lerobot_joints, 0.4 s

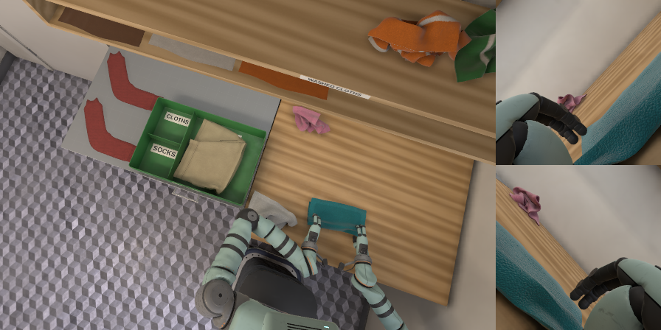R joints 14 57 -32 131 6 -58 81, 476 -223 812, 49 8 -87, 85 14 50, 40, tips 13 13 105, 18 65 105, 3 66 105. L joints 73 16 -89 108 54 -146 165, 451 -41 812, 50 6 -86, -86 -9 -50, 40, tips 13 -13 105, 18 -65 106, 3 -66 105. Torso joints 191. Base. Camera 336 216 2073, 19 8 -98, 36 -93 0
{"right_j1.pos": 13.8, "right_j2.pos": 57.3, "right_j3.pos": -31.8, "right_j4.pos": 130.5, "right_j5.pos": 5.7, "right_j6.pos": -58.5, "right_j7.pos": 81.2, "right_grip.pos": 50, "right_thumb_x.pos": 12.8, "right_thumb_y.pos": 12.6, "right_thumb_z.pos": 104.7, "right_index_x.pos": 17.9, "right_index_y.pos": 65.4, "right_index_z.pos": 105.2, "right_middle_x.pos": 3.4, "right_middle_y.pos": 65.7, "right_middle_z.pos": 105.2, "left_j1.pos": 72.5, "left_j2.pos": 15.6, "left_j3.pos": -88.9, "left_j4.pos": 108.3, "left_j5.pos": 53.7, "left_j6.pos": -145.9, "left_j7.pos": 164.9, "left_grip.pos": 50, "left_thumb_x.pos": 12.9, "left_thumb_y.pos": -12.6, "left_thumb_z.pos": 104.6, "left_index_x.pos": 18.0, "left_index_y.pos": -65.5, "left_index_z.pos": 105.6, "left_middle_x.pos": 3.5, "left_middle_y.pos": -65.9, "left_middle_z.pos": 105.4, "t1.pos": 191.4, "forward.pos": 0.0, "left.pos": 0.0, "turn_left.pos": 0.0}

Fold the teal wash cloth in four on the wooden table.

{"right_j1.pos": 17.4, "right_j2.pos": 60.5, "right_j3.pos": -31.5, "right_j4.pos": 133.3, "right_j5.pos": 18.0, "right_j6.pos": -65.2, "right_j7.pos": 80.5, "right_grip.pos": 50, "right_thumb_x.pos": 12.8, "right_thumb_y.pos": 12.7, "right_thumb_z.pos": 104.7, "right_index_x.pos": 18.0, "right_index_y.pos": 65.5, "right_index_z.pos": 105.1, "right_middle_x.pos": 3.6, "right_middle_y.pos": 66.1, "right_middle_z.pos": 105.0, "left_j1.pos": 71.1, "left_j2.pos": 17.9, "left_j3.pos": -83.7, "left_j4.pos": 112.7, "left_j5.pos": 53.0, "left_j6.pos": -141.2, "left_j7.pos": 155.5, "left_grip.pos": 51, "left_thumb_x.pos": 13.0, "left_thumb_y.pos": -12.8, "left_thumb_z.pos": 104.7, "left_index_x.pos": 18.0, "left_index_y.pos": -66.1, "left_index_z.pos": 105.4, "left_middle_x.pos": 3.3, "left_middle_y.pos": -65.9, "left_middle_z.pos": 105.1, "t1.pos": 191.9, "forward.pos": 0.0, "left.pos": -0.1, "turn_left.pos": 0.0}
